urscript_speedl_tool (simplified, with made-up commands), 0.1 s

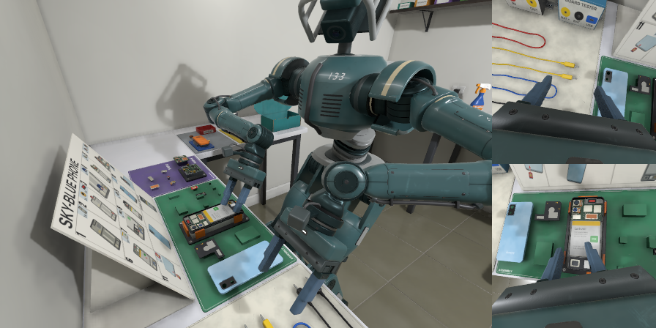R -52 399 544, -42 80 -43, -72 -1 69, 41. L 51 371 273, -49 82 -28, -51 -1 86, 81. Base. Camera 454, -1 45 89, 100 2 0

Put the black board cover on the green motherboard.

right: speedl(in_tool([0.083, -0.028, 0.057, 0.61, 0.02, -0.79]), a=5)
right: rq_move(113)
left: speedl(in_tool([0.000, 0.000, 0.000, 0.00, 0.00, 0.00]), a=5)
left: rq_move(67)
set_base([0.000, 0.000, 0.00])
